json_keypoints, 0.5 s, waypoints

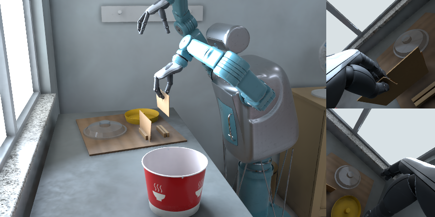R 507 -45 429, 0 0 -100, 100 0 0, 96, tips 15 -12 123, 21 106 124, 4 106 125. L 504 142 192, 0 0 -100, -99 -14 0, 0, tips 15 -42 124, 24 -53 125, 6 -53 125. Base. Camera 774 1476 574, -19 -93 -31, -98 20 0
{"right": {"points": [507.0, -45.4, 548.7, 448.9, -45.3, 428.7, 564.9, -45.4, 428.7], "thumb": [15.0, -12.0, 123.1], "index": [21.2, 105.6, 124.3], "middle": [4.0, 106.3, 125.3]}, "left": {"points": [503.6, 142.4, 312.1, 494.2, 140.6, 192.0, 514.0, 143.5, 192.1], "thumb": [14.9, -41.6, 123.7], "index": [23.5, -53.1, 125.0], "middle": [5.9, -53.3, 124.5]}, "base": [0.0, 0.0, 0.000]}

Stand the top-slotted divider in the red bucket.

{"right": {"points": [506.8, -45.3, 548.6, 448.8, -45.3, 428.6, 564.8, -45.4, 428.6]}, "left": {"points": [526.2, 337.4, 339.8, 519.3, 337.3, 219.6, 539.2, 339.0, 220.1], "thumb": [17.9, -60.2, 116.0], "index": [21.2, -43.1, 120.7], "middle": [5.4, -44.5, 120.1]}, "base": [-0.3, 0.0, 0.000]}
